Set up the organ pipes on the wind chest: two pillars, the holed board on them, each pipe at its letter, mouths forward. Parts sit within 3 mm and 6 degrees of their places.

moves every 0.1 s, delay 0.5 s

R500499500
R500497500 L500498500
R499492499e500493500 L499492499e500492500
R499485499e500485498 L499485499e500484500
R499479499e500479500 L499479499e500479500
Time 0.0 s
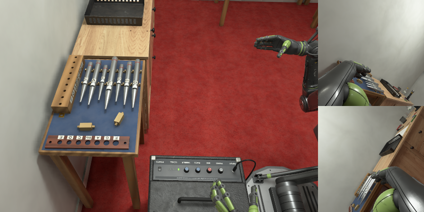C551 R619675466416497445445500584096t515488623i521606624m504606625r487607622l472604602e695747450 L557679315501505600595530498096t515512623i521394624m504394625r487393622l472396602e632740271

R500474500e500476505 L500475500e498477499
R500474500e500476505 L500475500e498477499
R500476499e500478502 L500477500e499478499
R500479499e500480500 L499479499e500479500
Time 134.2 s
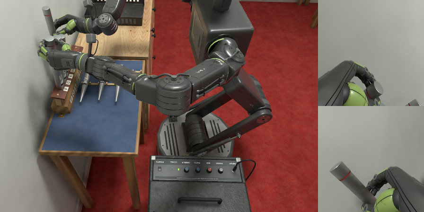C551 R398655463415527455453499588020t515527624i523561625m506562625r490543556l478542551e478618526 L405641429443505582582509557024t515473623i524434625m507434625r490459557l478459552e511624361

L495498502500500498500
L496498502499500498500
L495498501499499498500
L495498501500499498500
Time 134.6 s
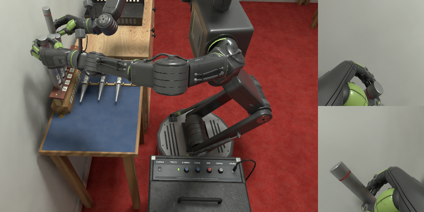C551 R398656463415527455453499588020t515527624i523561625m506562625r490543556l478542551e478618526 L401640430444510582583504556024t515473623i524434625m507434625r490458556l478458551e509617366

L495498502500500498500
L495498502500500498500
L495498501500500498500
L496498501499500498500
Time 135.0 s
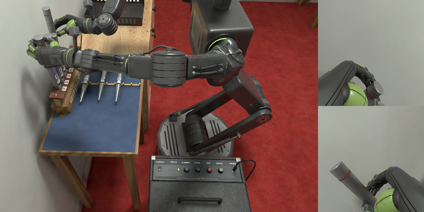C551 R398655463415527455453499588020t515527624i523561625m506562625r490543556l478542551e478617526 L398640430444512582583502556024t515473623i524434625m507434625r490458556l478458551e508614370

L497498501499500498500
L501498502
L505499502500500501500
L507499501500500503500
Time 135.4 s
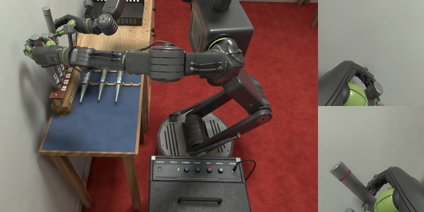C551 R398655463415527455453499588020t515527624i523561625m506562625r490543556l478542551e478617526 L395640430444514582583499556024t515473623i524434625m507434625r490458556l478458551e506612373

L507499501
L505499501500500501500
hold
hold
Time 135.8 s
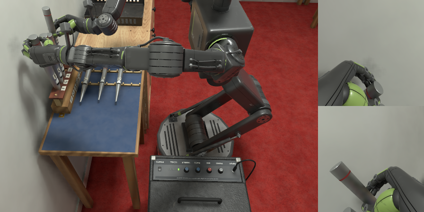C551 R398655463415527455453499588020t515527624i523561625m506562625r490543556l478542551e478617526 L394640430445516582583498556024t515473623i524434625m507434625r490458556l478458551e506610375

hold
L498499502500499499500t502486497i499507498m499507498r500499500e497495509
L495498503500498498500t502490498i499506498m499505498e495490517
L494498503499499498500t501492499i499504499m499504499e495492515
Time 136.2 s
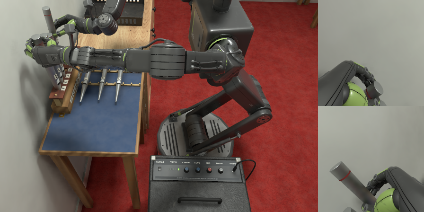C551 R398655463415527455453499588020t515527624i523561625m506562625r490543556l478542551e478617526 L396640430444514582583500556024t515473623i524434625m507434625r490458556l478458551e507611373

L495498502499499498500t501493499i500503499m500503499e496497509
L496498501500499498500t501494499m500502499e496500506
L497498501500500498500t501495499i500502499l500500501e496501505
L497498501t501496499r500500501l501500501e496501504
L497499501500500499500m500502500r500501502l501501502
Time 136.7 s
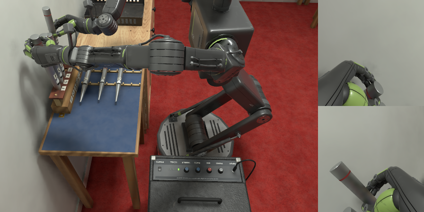C551 R398655463415527455453499588020t515527624i523561625m506562625r490543556l478542551e478618526 L395640431443515581582498557025t515474624i524434625m506434625r490457556l478458551e506609377

Rt501521493 L498499501500500499500i500502500m500501500
L499498501500500499500t500496499r500501502
L500498501l500500501
Lt500497500
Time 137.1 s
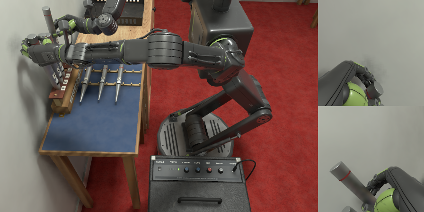C551 R398655463415527455453499588020t515527624i523561625m506562625r490543556l478542551e478618526 L392640431443517581581496558026t515475624i524434625m506433625r490457556l478458551e505607380

L503499501r500500501l500500501
L505498501500500501500
L506498501500500502500t501495499m500502499
L506499501500500502500
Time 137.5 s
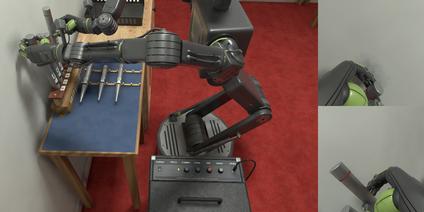C551 R398655463415527455453499588020t515527624i523561625m506562625r490543556l478542551e478617526 L391640431444518581581495558026t516475624i524434625m506433625r490458558l479459553e504607380

L507499500500500502500m500502500
L507498500500500502500
L507498501500500502500
L506499502500500502500
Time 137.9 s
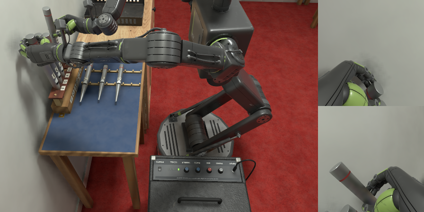C551 R398655463415527455453499588020t514527624i523561625m506562625r490543556l478542551e478617526 L391640431444518581581495558027t515475624i524434625m506433625r490458560l478459554e505607380

L505499501500500502500
L505499501
L504499501500500501500
hold
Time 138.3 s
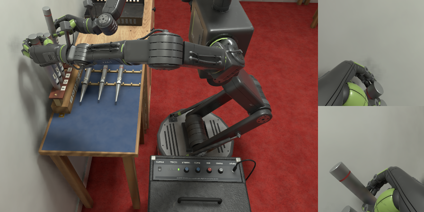C551 R398655463415527455453499588020t514527624i523561625m506562625r490543556l478542551e478617526 L393640431443516581581497558026t516475624i524434625m506433625r490458560l478459554e506607378

hold
Rt503521494 Lt500497500
Lt500499500i500501500m500501500
Lt500501500i500499500m500499500
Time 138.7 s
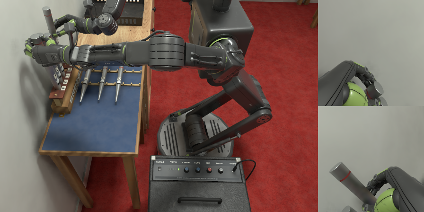C551 R398655463415527455453499588020t514527624i523561625m506562625r490543556l478542551e478617526 L395640431443515581582499558026t516475624i524434625m506433625r490458560l478459554e507607377

Lt500503500i500496500m500496500
Lt500504500i500495500m500495500
Li500495500
Lt500501500r500501503l500500502
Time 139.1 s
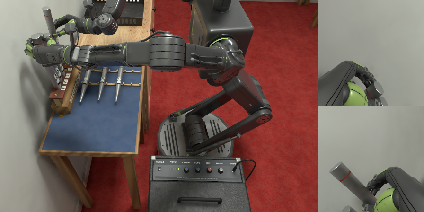C551 R398655463415527455453499588020t515527624i523561625m506562625r490543556l478542551e478617526 L396640431443514581581500558027t515475624i524434625m506433625r490458560l478459554e507607377

L501498501r500501504
Lr500501505
L502498499r500501503l500500502
L505497496r500500502
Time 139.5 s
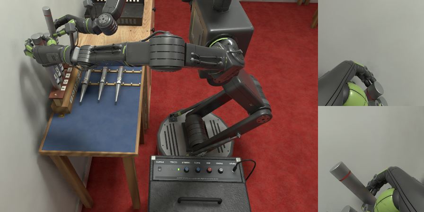C551 R398655463415527455453499588020t515527624i523561625m506562625r490543556l478542551e478617526 L396640431443514581581500558035t515479625i524429625m506428626r490458560l478459554e507607377

L508494490r500500501
L512494486499500500500l501500501
L517497484497502501500
L521501484494504502500
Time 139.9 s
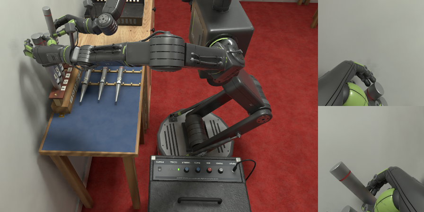C551 R398655463415527455453499588020t515527624i523561625m506562625r490543556l478542551e478617526 L396640431443514581581500558036t515479624i524427625m506428626r490460564l478459556e507607377

L526506484490507503500l500501501
L530510484487509504500
L532512484486510504500
L533512485486510504500l500501501
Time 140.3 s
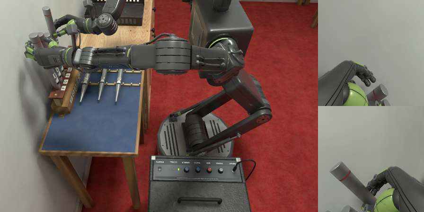C551 R398655463415527455453499588020t515527624i523561625m506562625r490543556l478542551e478617526 L399639426443515581582500558036t515479624i524427625m506428626r490460566l478459558e510607373

L532512486486510504500
L532511487487511505500
L532512487487510504500
L532512485486509504500l501500500
